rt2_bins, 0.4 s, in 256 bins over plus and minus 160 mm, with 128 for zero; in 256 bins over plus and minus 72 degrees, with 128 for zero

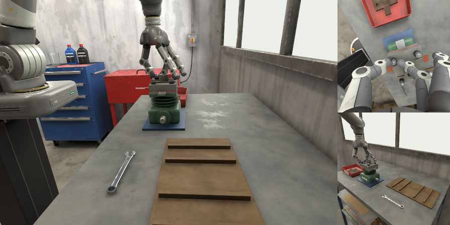R 530 91 189, 0 0 -100, 90 -43 0, 15, tips 0 -20 175, 30 106 171, 0 19 178, -30 105 172. Camera 608 -696 308, -4 94 -35, 100 3 -5

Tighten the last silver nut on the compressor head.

0 128 128 128 129 128 147 217 128 127 128 128 139 120 128 129 128 128 139 119
